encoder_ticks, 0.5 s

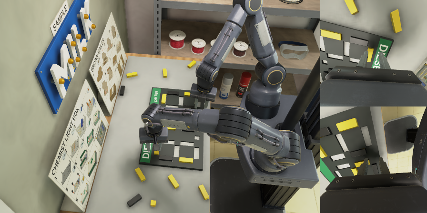R joints -10 29 21 119 -37 51 -24, 356 -74 954, 1 0 -100, -99 15 -1, 32. L joints 1 43 11 82 -32 62 -56, 545 174 950, 0 0 -100, 99 16 0, 32. Torso joints 536. Base. Camera 452 813 2008, 7 -63 -77, -99 -11 1
1935,2377,2289,3399,1626,2625,1775,32,2055,2539,2178,2980,1687,2757,1409,32,536,0,0,2048

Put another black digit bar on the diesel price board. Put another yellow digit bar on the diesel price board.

2123,2218,2226,3489,1665,2580,1629,32,2103,2553,2140,2887,1725,2792,1463,32,536,0,0,2048
